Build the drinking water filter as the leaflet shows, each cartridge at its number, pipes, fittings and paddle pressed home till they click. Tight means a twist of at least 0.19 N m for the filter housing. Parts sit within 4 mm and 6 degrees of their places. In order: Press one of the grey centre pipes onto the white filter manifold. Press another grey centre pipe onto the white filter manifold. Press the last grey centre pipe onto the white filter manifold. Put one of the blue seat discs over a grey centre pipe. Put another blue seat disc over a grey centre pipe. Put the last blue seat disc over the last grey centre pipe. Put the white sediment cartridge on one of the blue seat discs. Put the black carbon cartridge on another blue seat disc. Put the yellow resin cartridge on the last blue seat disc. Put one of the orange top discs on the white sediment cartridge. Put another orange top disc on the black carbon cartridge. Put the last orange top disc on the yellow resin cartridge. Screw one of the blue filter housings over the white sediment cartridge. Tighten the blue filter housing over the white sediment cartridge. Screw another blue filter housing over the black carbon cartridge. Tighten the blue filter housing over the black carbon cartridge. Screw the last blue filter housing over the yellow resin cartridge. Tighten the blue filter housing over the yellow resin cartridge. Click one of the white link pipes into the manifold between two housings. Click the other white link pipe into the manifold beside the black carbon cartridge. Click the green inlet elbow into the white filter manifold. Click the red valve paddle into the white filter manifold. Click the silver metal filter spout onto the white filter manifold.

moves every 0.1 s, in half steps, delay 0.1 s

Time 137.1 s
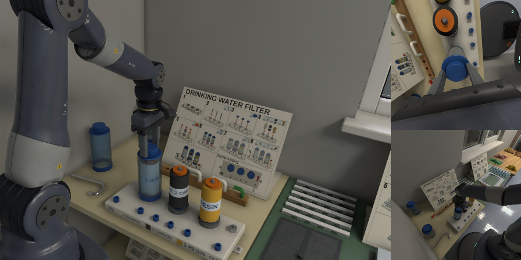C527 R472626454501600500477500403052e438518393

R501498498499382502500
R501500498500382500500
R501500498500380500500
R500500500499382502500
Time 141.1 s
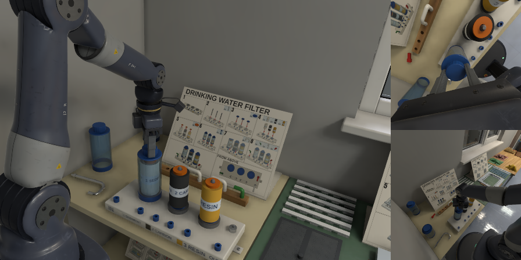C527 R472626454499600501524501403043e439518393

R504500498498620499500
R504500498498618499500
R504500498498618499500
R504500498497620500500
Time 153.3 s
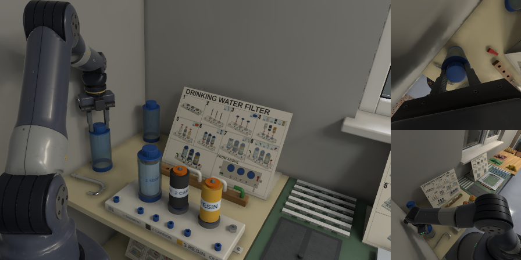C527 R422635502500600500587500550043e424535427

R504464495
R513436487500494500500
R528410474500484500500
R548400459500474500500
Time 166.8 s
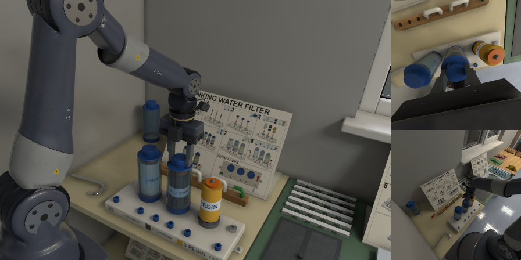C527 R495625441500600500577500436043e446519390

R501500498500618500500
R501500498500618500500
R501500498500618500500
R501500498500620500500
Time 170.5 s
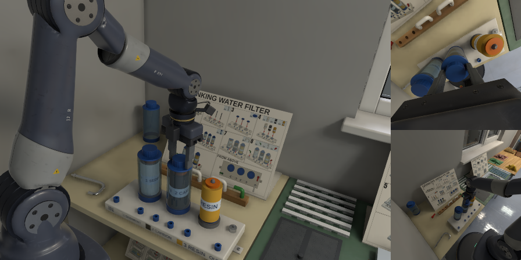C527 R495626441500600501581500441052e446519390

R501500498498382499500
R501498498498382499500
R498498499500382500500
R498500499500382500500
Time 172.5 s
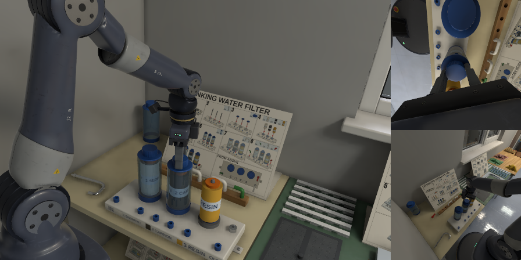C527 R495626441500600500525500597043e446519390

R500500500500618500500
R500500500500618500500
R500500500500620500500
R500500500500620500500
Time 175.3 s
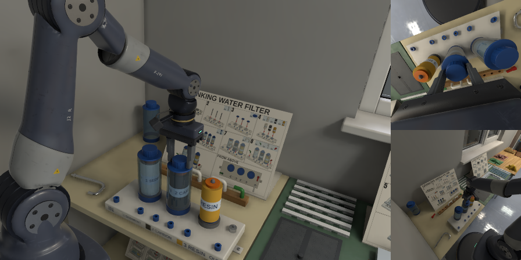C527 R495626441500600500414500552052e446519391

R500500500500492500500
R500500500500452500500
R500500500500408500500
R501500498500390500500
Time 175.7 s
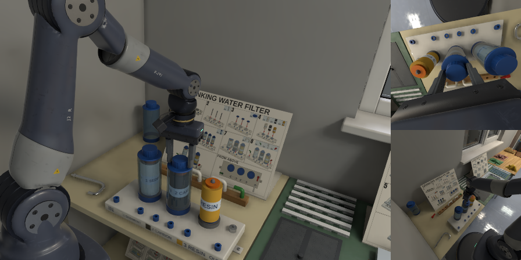C527 R495626441500600500402500519052e446519391

R501500498500384500500
R500498500500386500500
R498498499500386500500
R498498499500386500500
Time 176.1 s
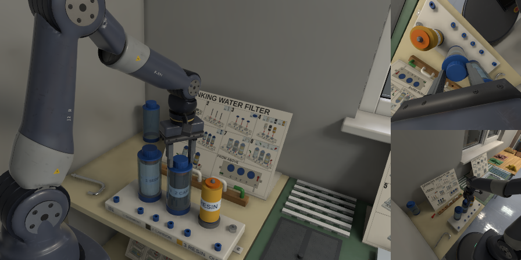C527 R495626441501600500422501437052e446519391

R501500498499386502500
R501500498499386502500
R500500500500392500460
R498498499500432500460
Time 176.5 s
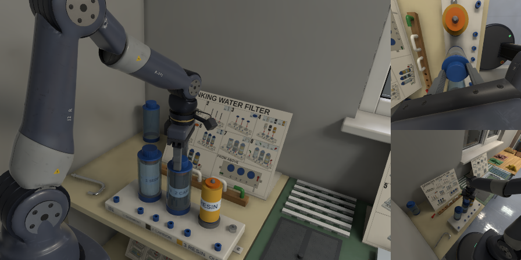C527 R495626441500600500495500400050e446519391

R498498499500476500460
R500500500500496500460
R500500500500508500490
R500500500500540500490
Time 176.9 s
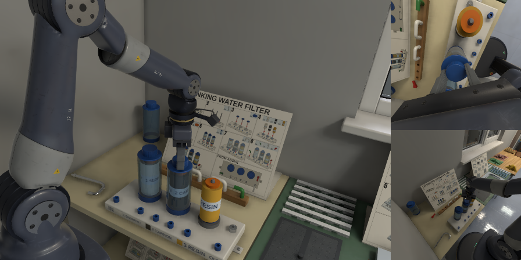C527 R495626441500600500505500400043e446519391

R501500498500574500490
R501500498500592500500
R500500500500596500500
R500500500500596500500
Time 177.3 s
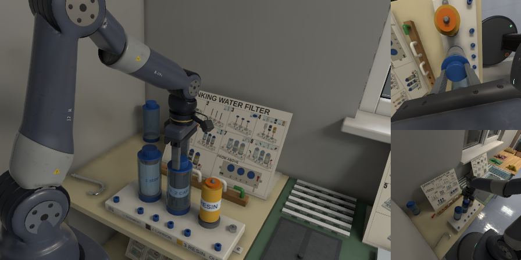C527 R495626441500600500444500417043e446519391

R500500500500592500500
R500500500501576498500
R500500500501562498500
R500500500500554500500
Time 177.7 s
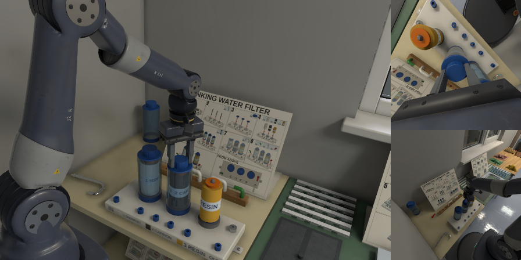C527 R495627441500600500410500457043e446519391

R500500500500552500500
R500500500501552498500
R501500498500550500500
R501500498500534500500
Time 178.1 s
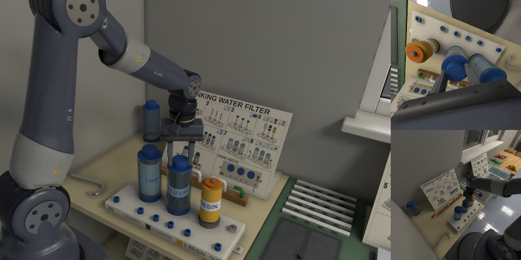C527 R495627441500600500400500499043e446519391

hold
hold
hold
R500500500500502500513
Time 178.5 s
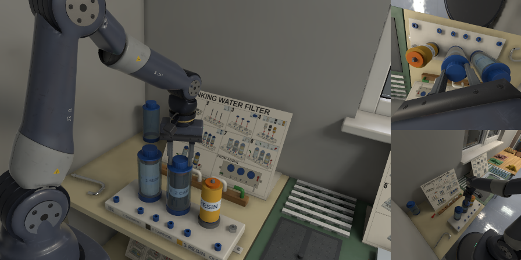C527 R495627441500600500400500504043e446519391

hold
hold
R501498498
R501484498
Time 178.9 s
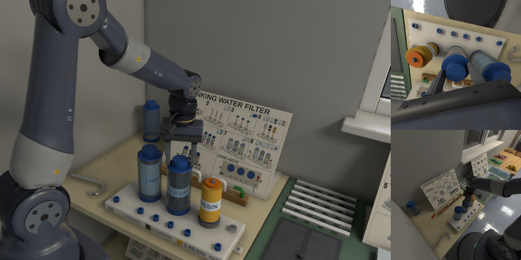C527 R495627441500600500400500505056e446519391

R500458500
R494448511498490499506
R488464531496476499500
R482482559490460500500
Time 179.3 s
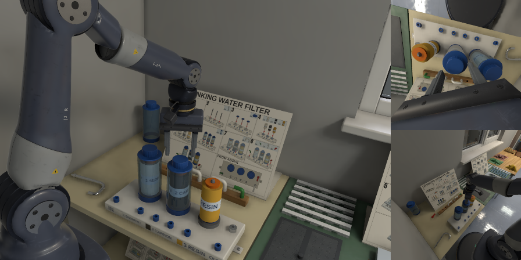C527 R494618444500600499400500496062e444518390

R475494587487442497500
R470498606484428495500
R468498612483422492500
R468500615486422492500
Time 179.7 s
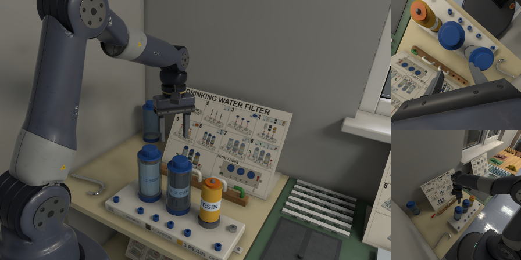C527 R488617463506599490411501455062e445522400

R469500618487422490500
R470498619490422487500
R469496621491422485500
R469498621495422483500
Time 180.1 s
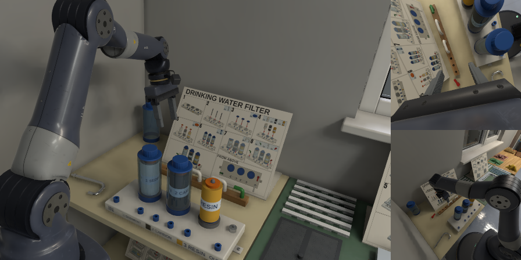C527 R481617492524596489458500409062e442532422

R471498622498422483500
R471496622501422483500
R471496625501424483500
R469496628504422482500
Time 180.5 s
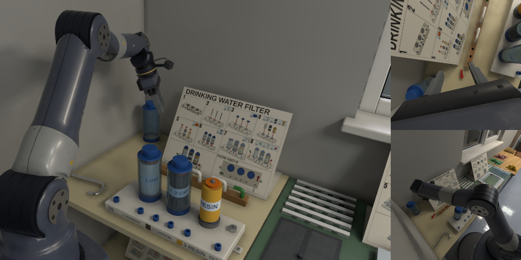C527 R474617519538592505516499401062e437542435

R466496628508420483500
R464494627511422486500
R464496627513422487500
R468502612513430490500
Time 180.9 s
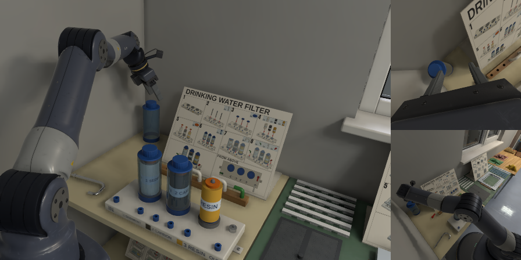C527 R465617547537587533568499427062e434553444

R474512591513444493500
R484526559511464496500
R495542526507482498500
R502540507
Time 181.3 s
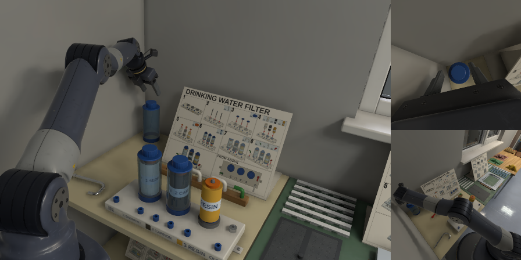C527 R461621561529583548586499449062e434561449

R504520498
hold
hold
hold
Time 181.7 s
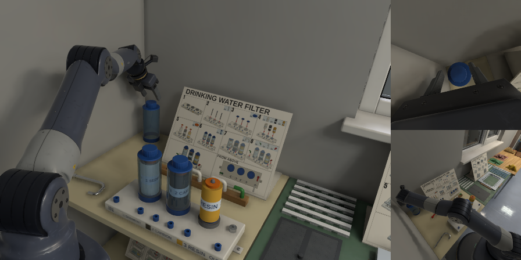C527 R461625562528583549587500450062e435562450

hold
hold
R501496496
hold
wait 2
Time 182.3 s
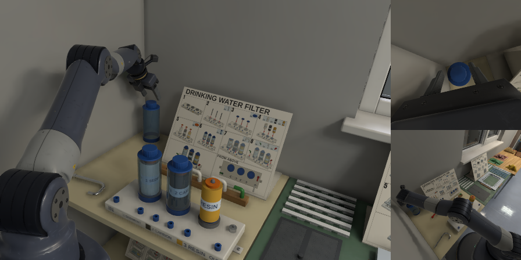C527 R461625561528583549587500450062e435562449

R501504496
R499514494
R499522494
R499528494499500502500
R500524497
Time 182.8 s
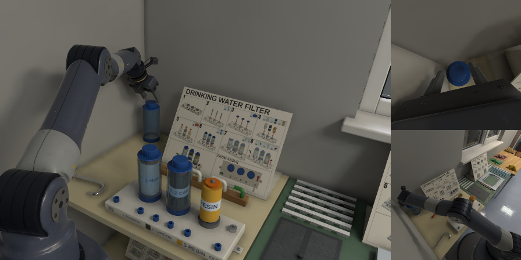C527 R461629561528583549587500450062e435563450

R501518498
hold
hold
R501498496500500500460
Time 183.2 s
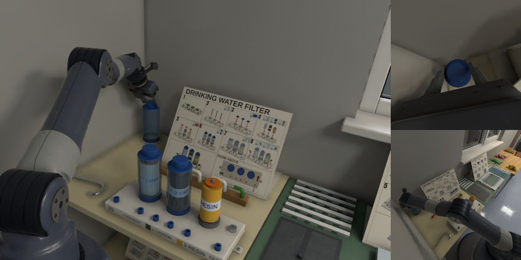C527 R461633561528583548587500450062e435564450

R501498496500500500460
R501498498500500500460
R501498498500500500460
R500498497500500500460
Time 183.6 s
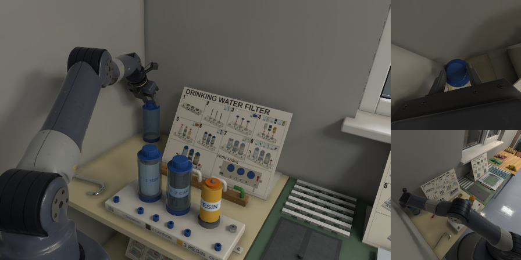C527 R461633561528583548587500450043e435564450

R500498497500500500490
R500498497500500500490
R500498497500500500490
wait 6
R500500497
hold
hold
R500484497
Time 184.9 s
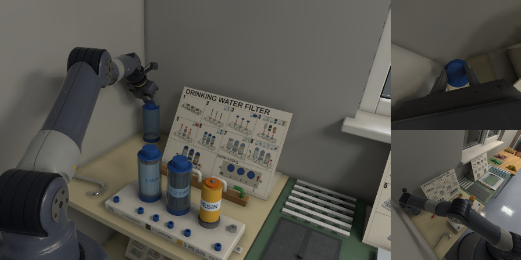C527 R461633561528583548586500450043e435564450

R501462496
R505424491
R509396479503498500500
R520384455503494500500
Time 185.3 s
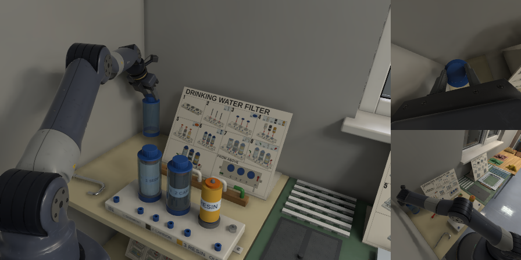C527 R462619559528583549587500450043e435557447

R530390429500492500500
R537398414499490502500
R540402407500490500500
R542404401500490500500
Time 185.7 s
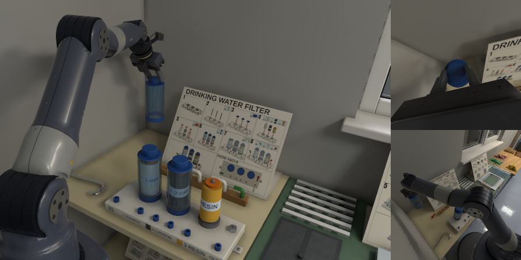C527 R468599545525583550590500456043e437542435

R540408400500490500500
R544420395500488500500
R549436389498488499500
R551462383497488500500
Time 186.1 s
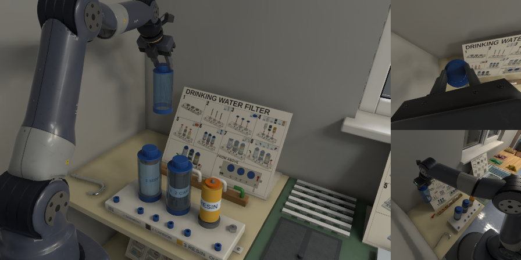C527 R479580520520583553594500465043e439524409

R552482378499486502500
R552494375500486500500
R552498375500486500500
R552498375500486500500
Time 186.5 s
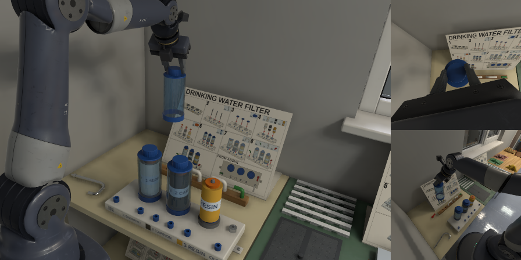C527 R488577497515583554596500473043e438518394

R553500377498486499500
R553500377498486499500
R553500377499486502500
R552500378499486502500
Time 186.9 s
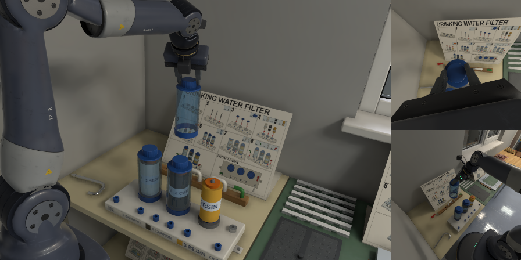C527 R501577467508583556599500485043e435515378

R552500378498488499500
R552500378498488499500
R551500383500486500500
R545506398500488500500
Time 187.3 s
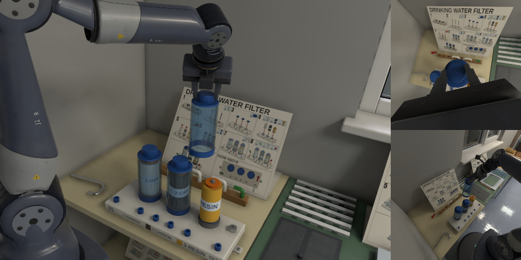C527 R512577440503582557600500496043e434514373

R536516419499492502500
R523536452497494500500
R510552480
R504538495
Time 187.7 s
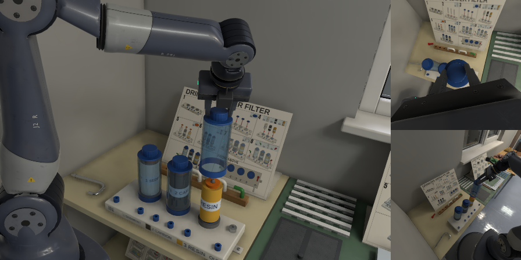C527 R517585429500583556600500500043e438515373

hold
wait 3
R500500500
R499500502
R499500502
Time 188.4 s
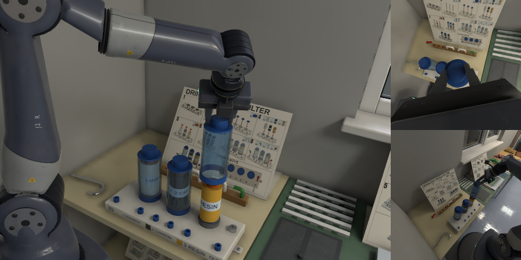C527 R518586429500583556600500500043e439515373

hold
hold
R501512498
R500526497
R500544497501500498500
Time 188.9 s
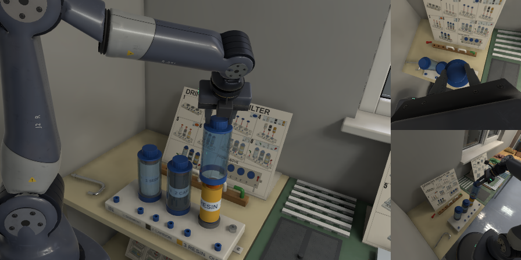C527 R518588429500583556600500500043e440515374

R500560500
R500574500
R500584500
R500586500
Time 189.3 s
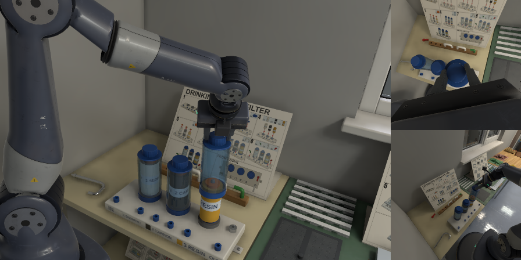C527 R518602429501583556600499500043e445516375

R498580499
R500558497
R500536497
R498518499
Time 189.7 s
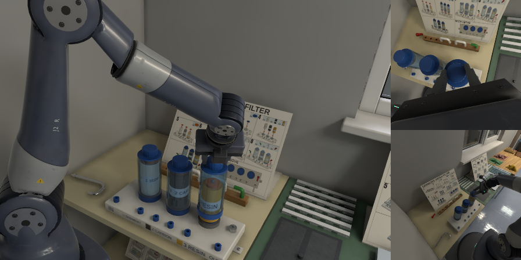C527 R518618429501583556600499500043e453518377

hold
hold
hold
hold
R500502500
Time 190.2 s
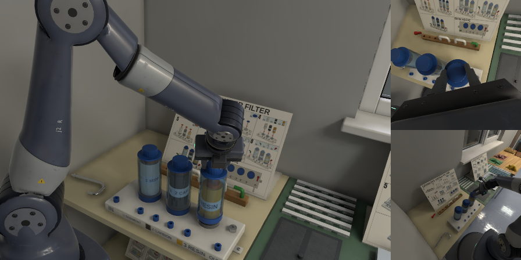C527 R518619429501583556600499500043e453519378

R500506500
R498510499
R498512499
R498510499
